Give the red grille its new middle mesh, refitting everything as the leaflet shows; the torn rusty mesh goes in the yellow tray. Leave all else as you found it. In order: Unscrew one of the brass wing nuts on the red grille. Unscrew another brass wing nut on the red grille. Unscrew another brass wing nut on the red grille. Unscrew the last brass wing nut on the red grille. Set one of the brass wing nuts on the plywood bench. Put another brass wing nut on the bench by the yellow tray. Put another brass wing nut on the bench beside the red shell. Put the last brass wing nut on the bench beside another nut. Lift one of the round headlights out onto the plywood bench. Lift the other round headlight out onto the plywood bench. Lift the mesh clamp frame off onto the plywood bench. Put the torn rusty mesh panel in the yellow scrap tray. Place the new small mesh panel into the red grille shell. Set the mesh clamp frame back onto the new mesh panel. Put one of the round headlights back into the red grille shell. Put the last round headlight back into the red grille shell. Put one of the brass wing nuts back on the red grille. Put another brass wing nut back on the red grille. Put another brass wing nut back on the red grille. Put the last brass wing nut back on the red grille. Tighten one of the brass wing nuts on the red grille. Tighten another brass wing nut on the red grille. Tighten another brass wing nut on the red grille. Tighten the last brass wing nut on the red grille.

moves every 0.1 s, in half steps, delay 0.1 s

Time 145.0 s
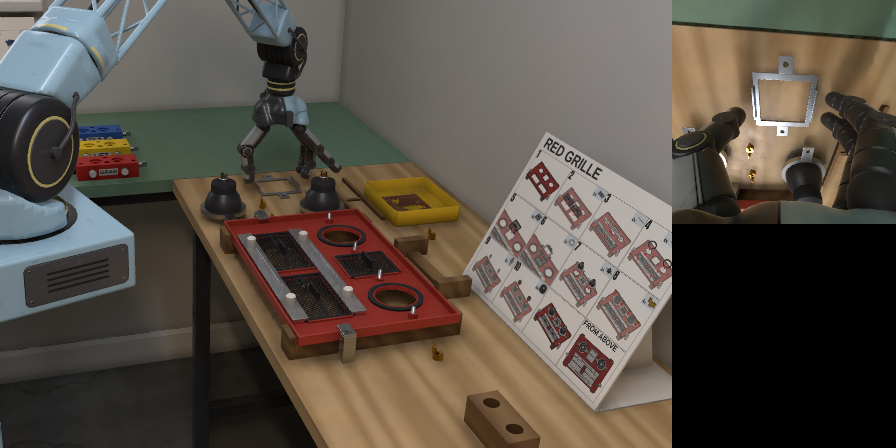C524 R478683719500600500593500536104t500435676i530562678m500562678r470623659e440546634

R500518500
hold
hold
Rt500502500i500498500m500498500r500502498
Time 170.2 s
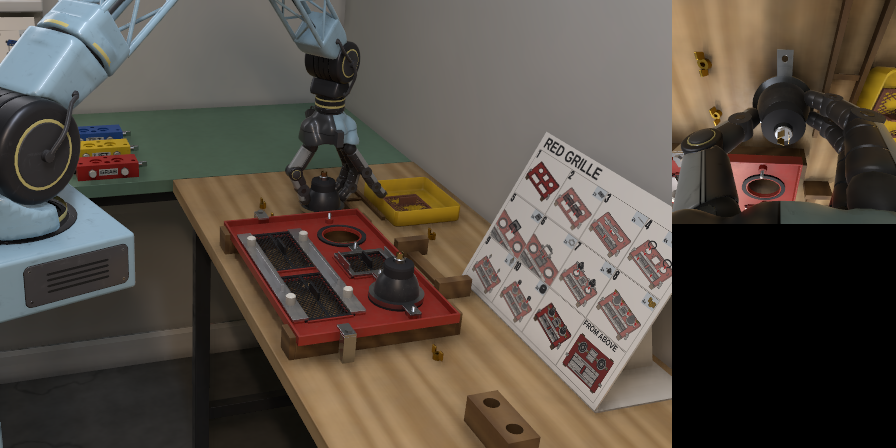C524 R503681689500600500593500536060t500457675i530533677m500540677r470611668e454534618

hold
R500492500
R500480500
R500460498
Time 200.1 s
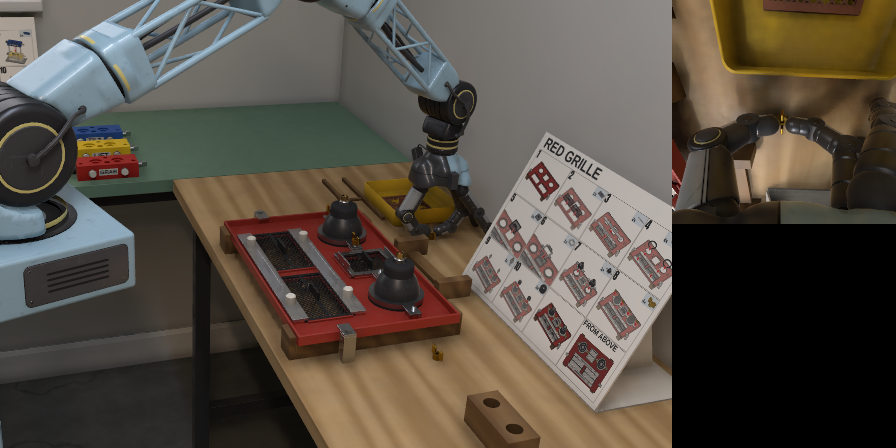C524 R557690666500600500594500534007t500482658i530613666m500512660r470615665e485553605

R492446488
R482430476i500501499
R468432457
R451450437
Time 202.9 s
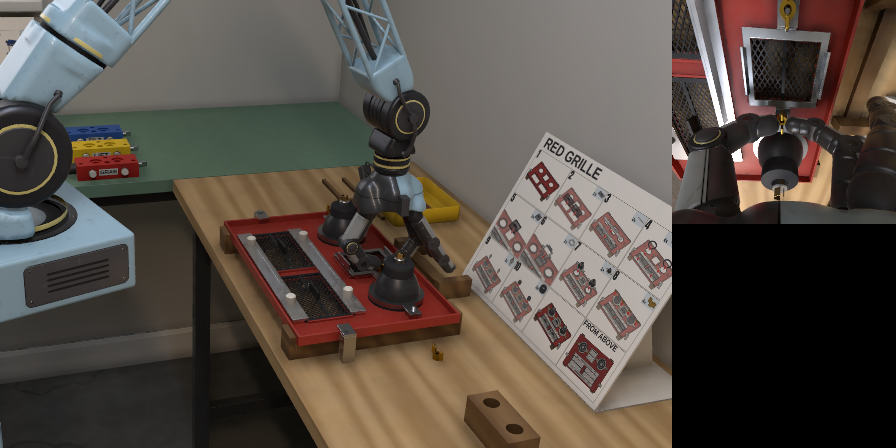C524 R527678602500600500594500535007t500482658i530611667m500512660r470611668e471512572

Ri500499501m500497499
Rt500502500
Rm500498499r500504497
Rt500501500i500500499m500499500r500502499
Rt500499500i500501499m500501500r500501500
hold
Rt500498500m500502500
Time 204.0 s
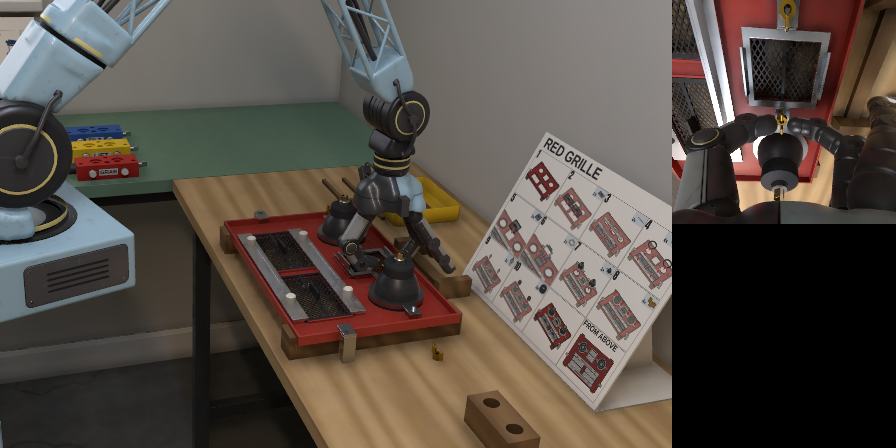C524 R527678603500600500594500535013t500479658i530612667m500515660r470611668e471512572

Rt500499500i500510493r500510492
Ri500507494r500509492
Ri500504496
Rr500502498
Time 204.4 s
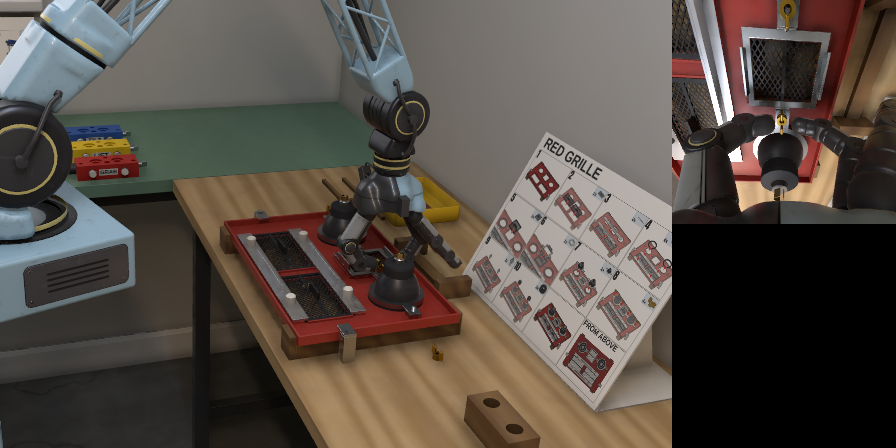C524 R527678603500600500594500535020t500477658i530622659m500520660r470621660e471512572

Ri500502498r500505496
R500494500r500505496
R500474498r500504496
R502450492
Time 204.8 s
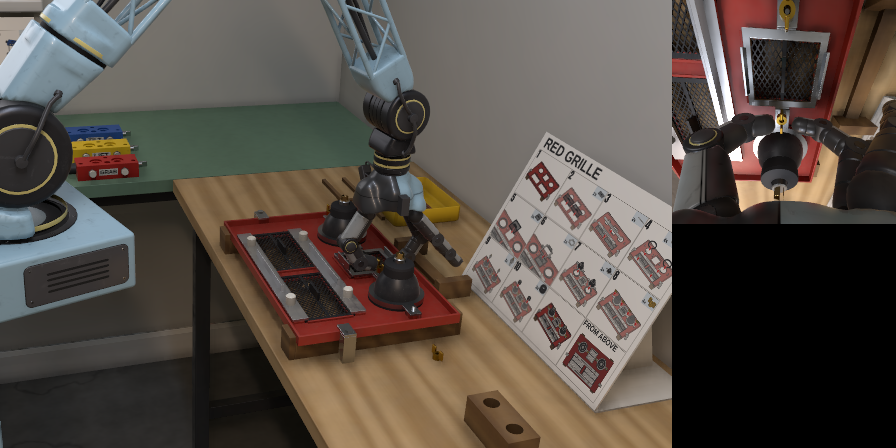C524 R527677603500600500594500535020t500477658i530624657m500520660r470624658e471511572

R507430475r500502498
R516422458500498500500r500503497
R525434436
R531458414500496502500r500504496
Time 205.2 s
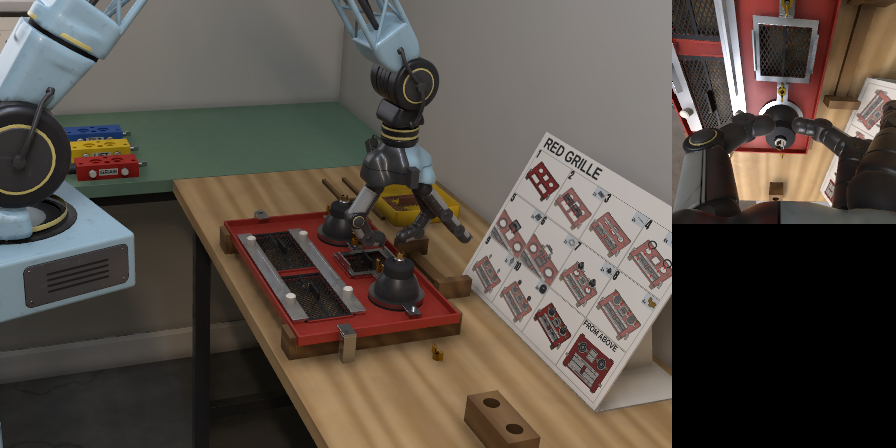C524 R530662596501600500593499536020t500477658i530624657m500520660r470622660e464504565

R535492405500496502500
R538522403r500503497
R536546409500498500500
R535558417500496500500
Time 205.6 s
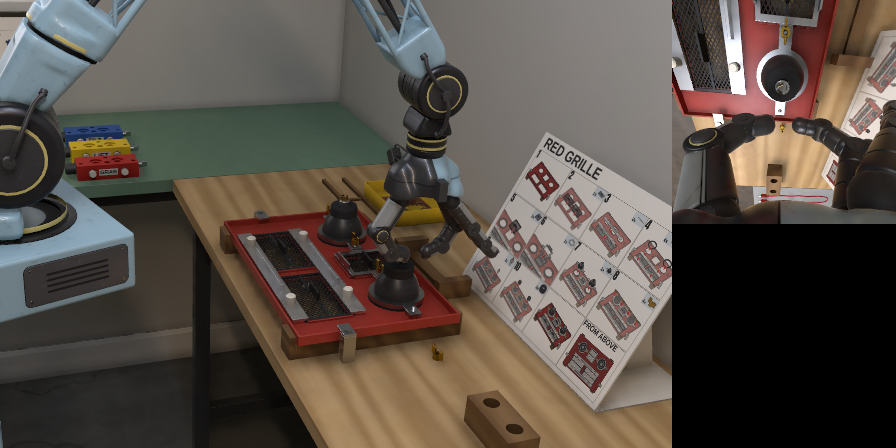C524 R538662576500600501593500538020t500477658i530624657m500520660r470621660e466503554

R532566421498496500500r500503497
R529570428
R520564443500498500500
R514548462r500503497
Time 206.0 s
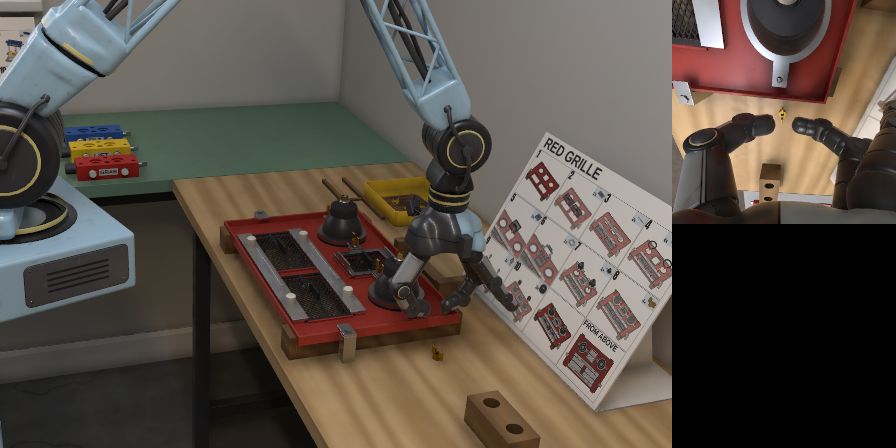C524 R546677560499600500592500540020t500477658i530624657m500520660r470619662e479511548

R508526481
R501508496498500498500r500503497
Rr500506494
hold
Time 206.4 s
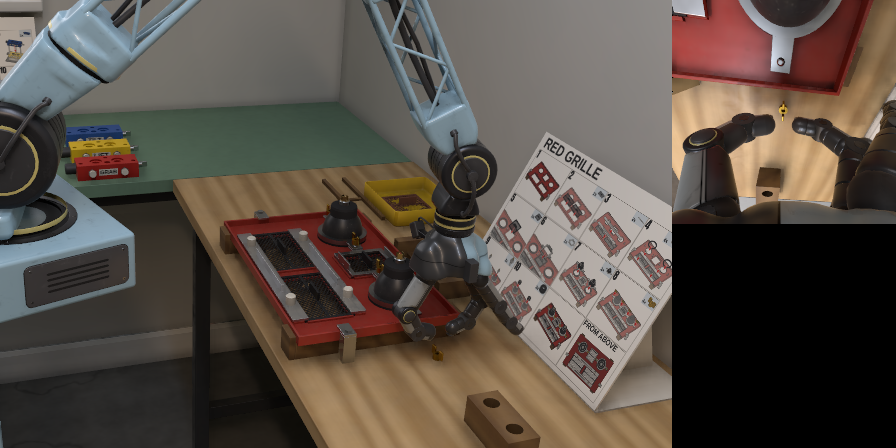C524 R547682556500600500591500540020t500477658i530624657m500520660r470618663e484515545

R500502498
R502516498
R502530498500502500500
R502532498
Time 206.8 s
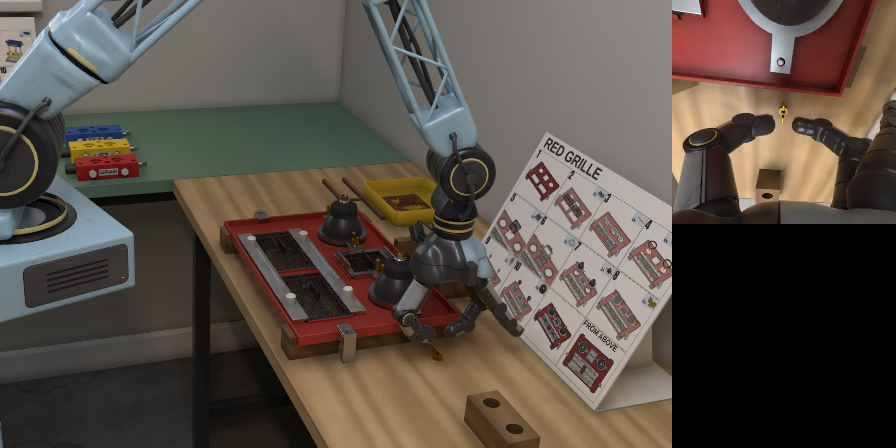C524 R547684556500600500592500540020t500477658i530624657m500520660r470619662e485516545

R500528498
R500522500
R500518500
R498510500
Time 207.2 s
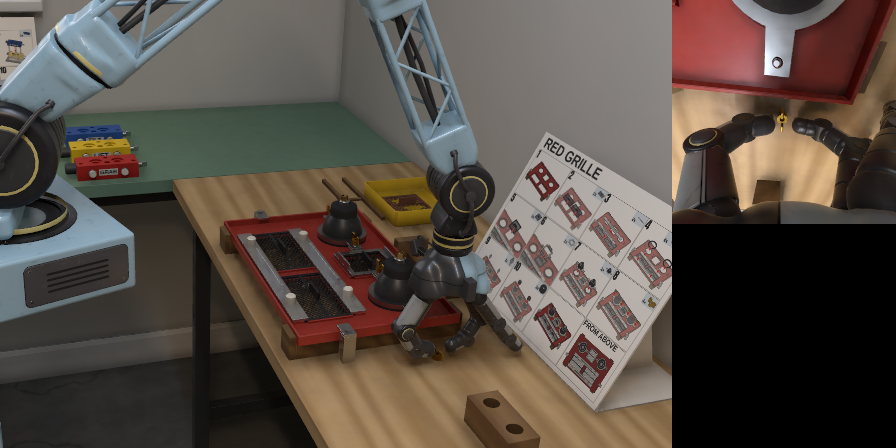C524 R548690556500600500592500540020t500477658i530624657m500520660r470619662e489520546

R498502500
hold
Rt500502500m500498500
Rt500505500m500495500
Rt500505500
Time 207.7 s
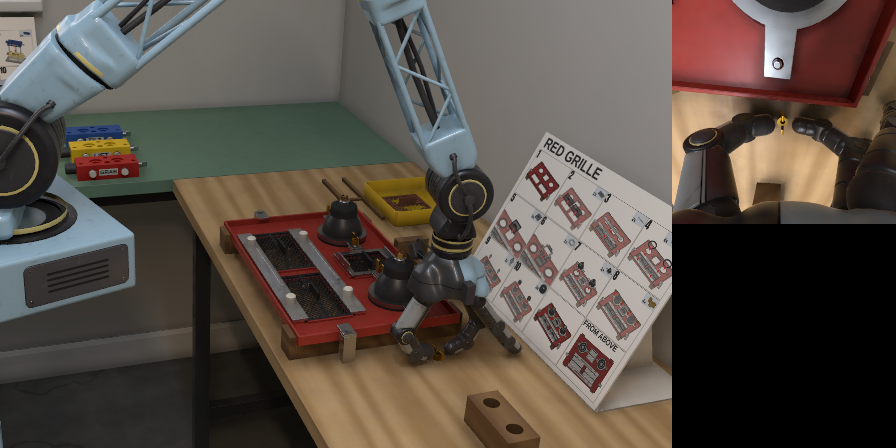C524 R547691556500600500592500540019t500477658i530624657m500520660r470619662e490521546

Rt500504500m500495500
Rt500504500m500495500
Rm500495500
Rt500499500m500499500
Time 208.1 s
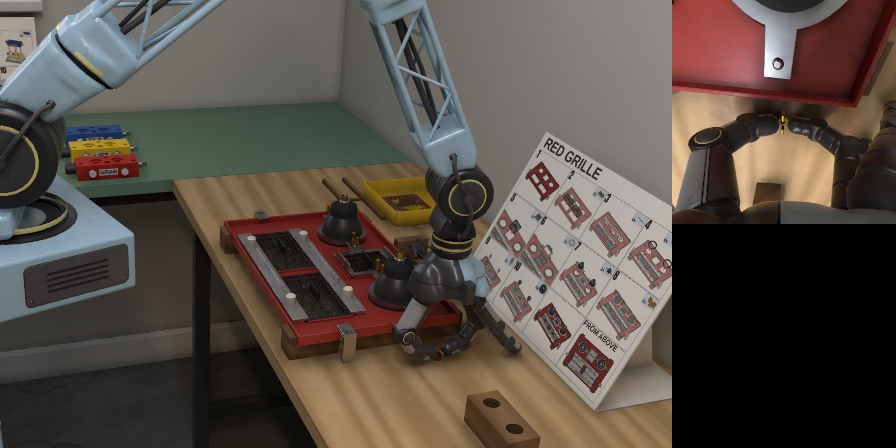C524 R547691556500600500592500540008t500482658i530624657m500514660r470619662e490521546

Rt500500498i500498502m500498498r500505496
Rt500501498i500495504r500502498
Rt500502499i500494505m500497499r500499500
Ri500493506r500498502
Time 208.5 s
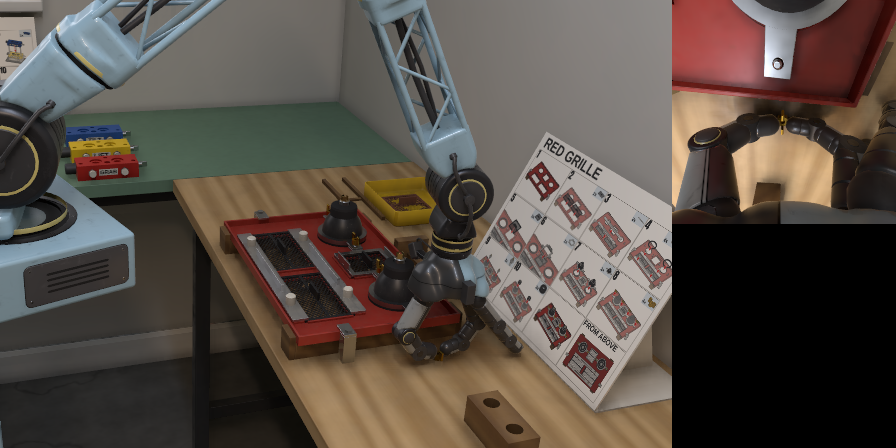C524 R547691556500600500592500540007t500482657i530622659m500513659r470620661e490521546

Ri500494505
Ri500493505r500502498
R500498500
R500488500i500496503r500501499
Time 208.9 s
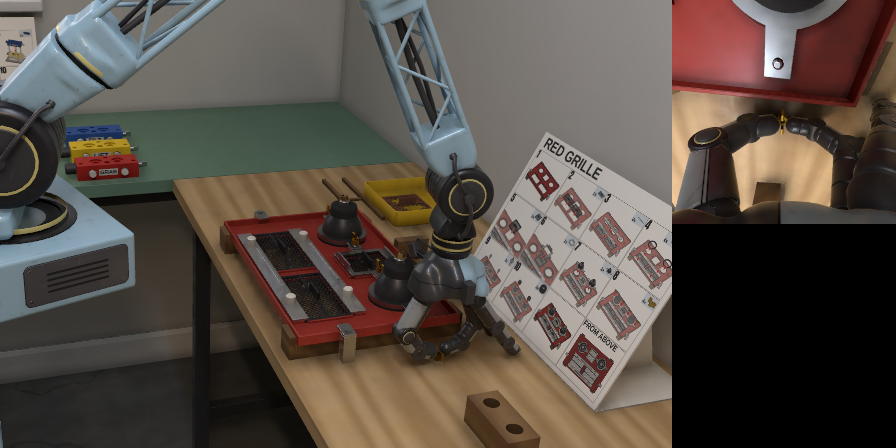C524 R547691556500600500592500540007t500482658i530614665m500512660r470616665e490521546

R500474500
R500452500
R498438502
R493434513500502500500
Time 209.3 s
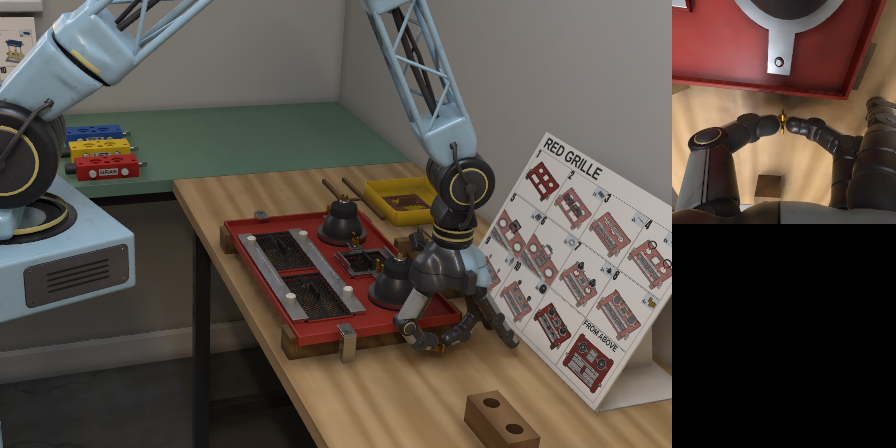C524 R547685556500600500592500540007t500482658i530611668m500512660r470613667e486517545

R486442528
R475464552500504502500
R466488571500506502500
R469506563500506500500
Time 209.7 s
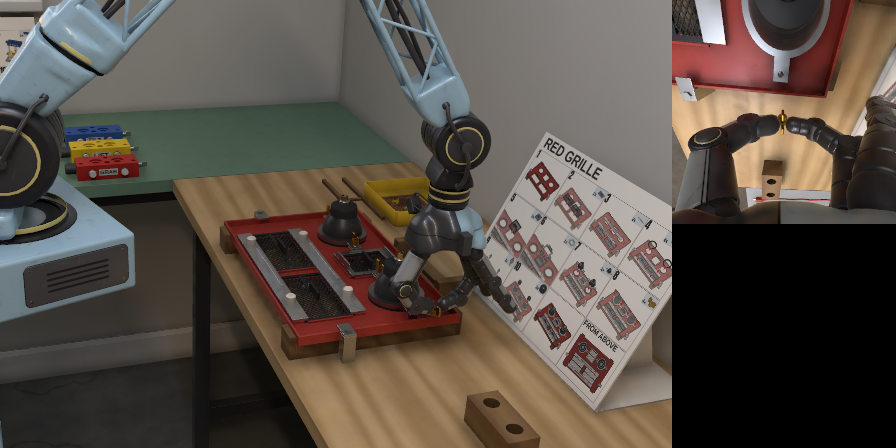C524 R544673562500600500593500538007t500482658i530611668m500512660r470613667e477509548

R479514543500504500500
R490510520
hold
R498500500
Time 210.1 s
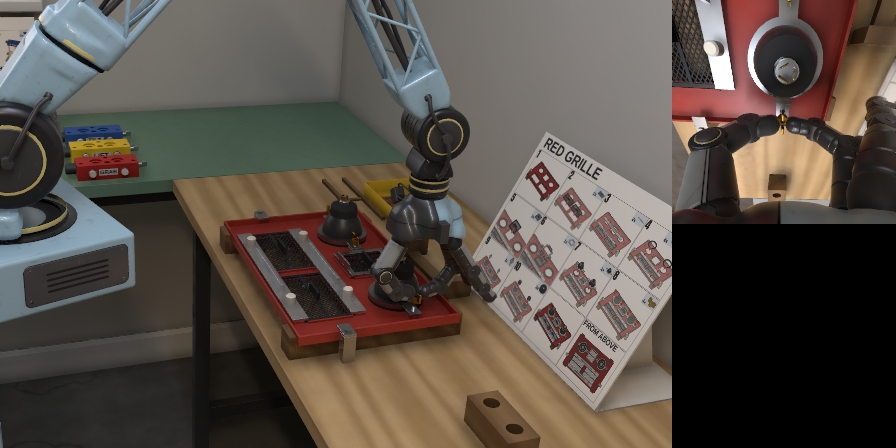C524 R539675572500600500594500535007t500482658i530611668m500512660r470613667e475509555

hold
hold
R500504500
R500508500
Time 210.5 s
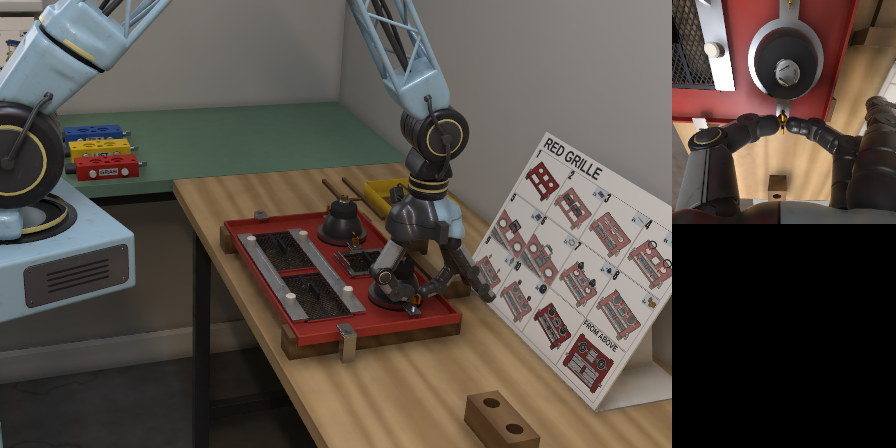C524 R539675572500600500594500535007t500482658i530611668m500512660r470613667e476509555

R500510500
R500508500
R500508500
R500508500
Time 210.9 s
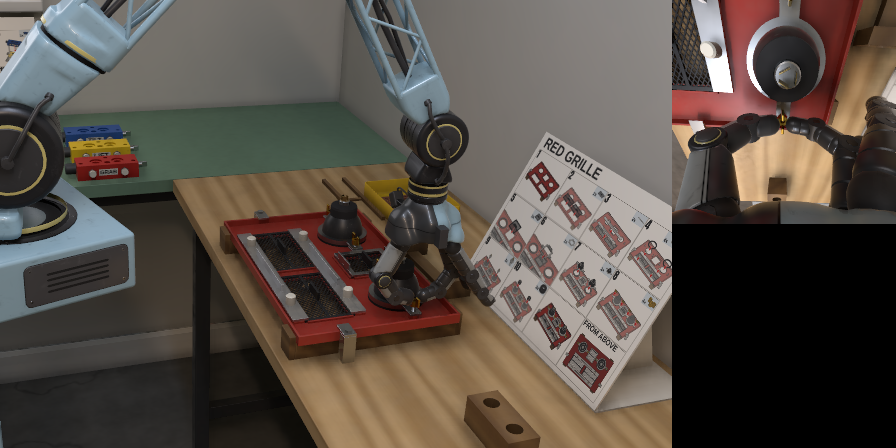C524 R539677572500600500594500535007t500482658i530611668m500512660r470613667e477511555

Rm500497498
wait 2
Rt500501500m500498499r500502498
Rt500500499m500500501r500501500
Rt500499500m500501500
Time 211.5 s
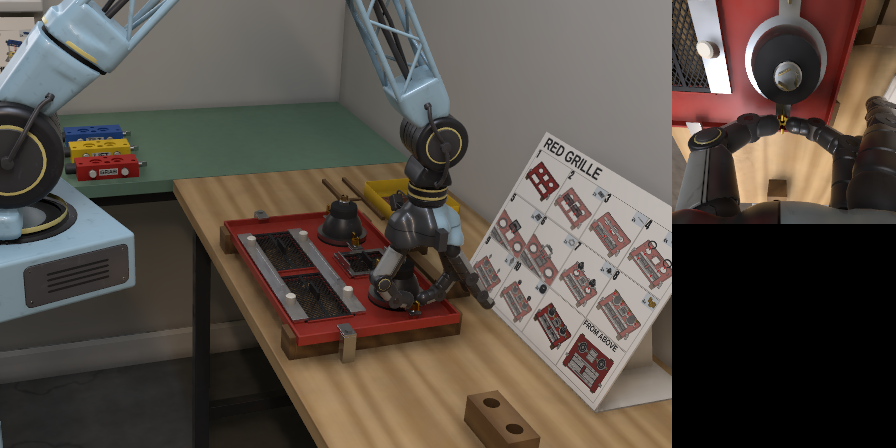C524 R539678572500600500594500535006t500482658i530611668m500512660r470612667e478511555

Rr500502499
Rt500498500i500502499m500503499r500502498
Rt500495500i500508494m500507500r500506495
Rt500495500i500510492m500507500
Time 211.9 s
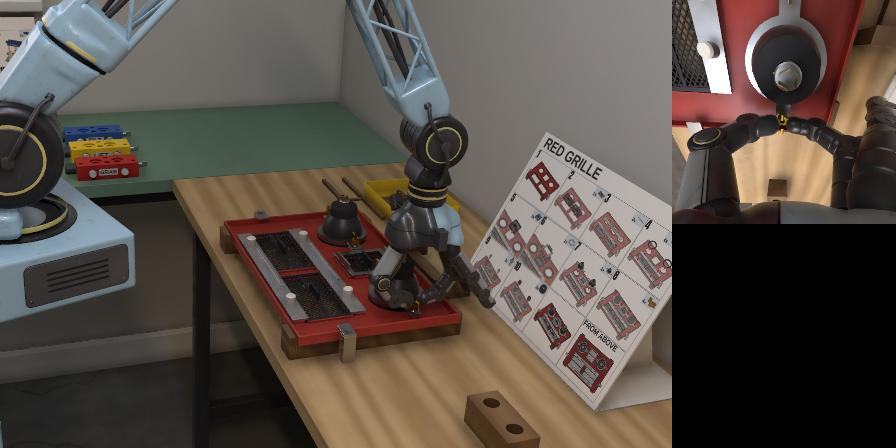C524 R539678572500600500594500535008t500482658i530611668m500513660r470613667e477511555

Rt500497500i500510492r500507495
Ri500507494r500512490
Rr500510492
Ri500502498
